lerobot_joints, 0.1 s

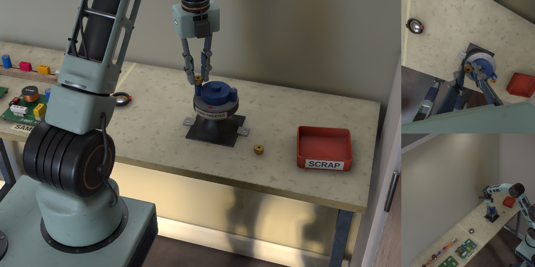R joints 10 36 9 91 -7 53 -36, 567 -33 162, 0 0 -100, 61 -79 0, 23. Torso joints 377. Base. Camera -527 -402 944, 72 24 -64, 30 -95 -2
{"j1.pos": 9.9, "j2.pos": 35.9, "j3.pos": 9.1, "j4.pos": 91.3, "j5.pos": -6.6, "j6.pos": 53.3, "j7.pos": -36.4, "grip.pos": 16, "t1.pos": 376.6, "forward.pos": 0.0, "left.pos": 0.0, "turn_left.pos": 0.0}

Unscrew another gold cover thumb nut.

{"j1.pos": 14.9, "j2.pos": 36.4, "j3.pos": 16.0, "j4.pos": 91.5, "j5.pos": -11.7, "j6.pos": 53.7, "j7.pos": -62.2, "grip.pos": 11, "t1.pos": 376.6, "forward.pos": 0.0, "left.pos": 0.0, "turn_left.pos": 0.0}
